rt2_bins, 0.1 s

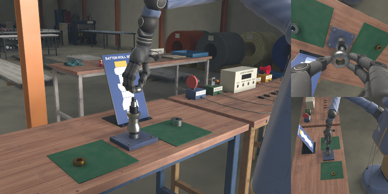R 759 -148 241, 19 5 -98, -9 100 4, 47, tips 0 -35 176, 15 36 178, -15 33 177. Base. Camera -12 777 508, 59 -76 -25, -79 -61 1

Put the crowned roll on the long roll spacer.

0 128 132 128 128 128 128 201 128 128 128 128 128 128 128 128 128 128 128 128
